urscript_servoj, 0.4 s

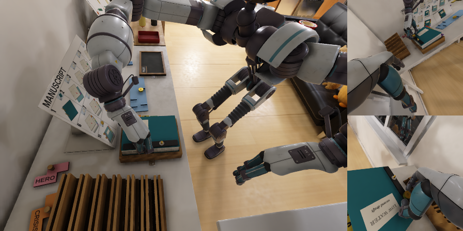R joints 138 15 -106 82 -47 50 130, 743 187 82, -1 4 -100, -17 98 4, 18, tips 24 31 134, 25 85 135, 9 54 88. L joints 96 116 -56 132 107 -49 -5, 475 479 157, 0 0 -100, -92 39 0, 119, tips 22 14 152, 30 -130 154, 6 -130 154. Torso joints 283. Base. Camera 820 481 614, -37 -52 -77, -86 50 8
servoj([2.4010, 0.2694, -1.8506, 1.4282, -0.8267, 0.8687, 2.2722]) # right
rq_move(216) # right
set_thumb([0.024, 0.031, 0.134]) # right
set_index([0.025, 0.085, 0.135]) # right
set_middle([0.009, 0.054, 0.088]) # right
servoj([1.6766, 2.0319, -0.9830, 2.3028, 1.8654, -0.8561, -0.0915]) # left
rq_move(0) # left
set_thumb([0.022, 0.014, 0.152]) # left
set_index([0.030, -0.130, 0.154]) # left
set_middle([0.006, -0.130, 0.154]) # left
set_torso([0.283])
set_base([0.000, 0.000, 0.0000])

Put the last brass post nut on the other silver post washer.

servoj([2.4076, 0.2693, -1.8490, 1.4291, -0.8262, 0.8751, 2.2720]) # right
set_middle([0.009, 0.055, 0.092]) # right
